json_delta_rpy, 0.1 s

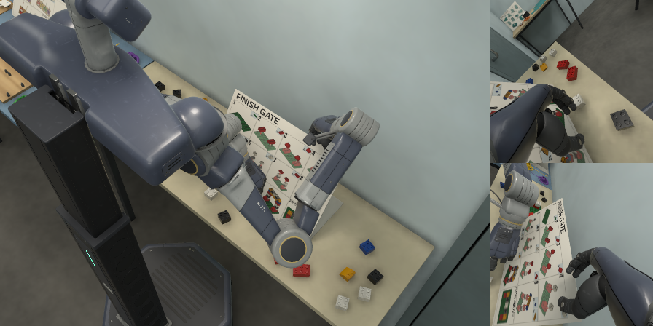R 404 -321 310, 0 0 -100, 50 87 0, 42, tips 15 18 124, 24 75 125, 6 75 125, -10 40 66, -22 39 59. L 267 -178 78, -1 3 -100, 14 99 3, 43, tips 15 -18 124, 23 -75 125, 6 -76 125, -10 -40 66, -21 -39 60. Base. Camera -324 -727 1328, 44 41 -80, 68 -74 -1

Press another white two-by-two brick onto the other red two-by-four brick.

{"right": {"position": {"x": 0.1, "y": -0.3, "z": -0.1}}, "left": {"position": {"x": -3.3, "y": -17.2, "z": -5.2}}}
